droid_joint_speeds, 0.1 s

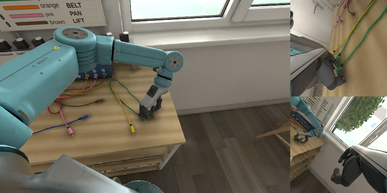R joints 82 96 -47 126 115 -55 -6, 433 -303 255, 16 23 -96, 76 59 27, 10, tips 17 29 106, 18 65 107, 6 44 74. L joints 97 19 -102 82 119 -99 -151, 424 96 3, -14 -24 -96, 88 -48 0, 6, tips 18 -32 107, 18 -62 108, 7 -43 74. Torso joints 206. Base. Camera 181 28 451, 56 23 -79, 38 -92 0

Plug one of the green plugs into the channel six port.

[0.00, 0.00, 0.00, 0.00, 0.00, 0.00, 0.00, 0.89, 0.000, 0.000, 0.000, 0.000, 0.000, 0.000, 0.000, 0.000, 0.000, -0.03, -0.02, -0.01, -0.04, -0.02, 0.01, -0.03, 0.94, 0.000, 0.000, 0.000, 0.000, 0.000, 0.000, 0.000, 0.000, 0.000, 0.000, 0.000, 0.000, 0.00]
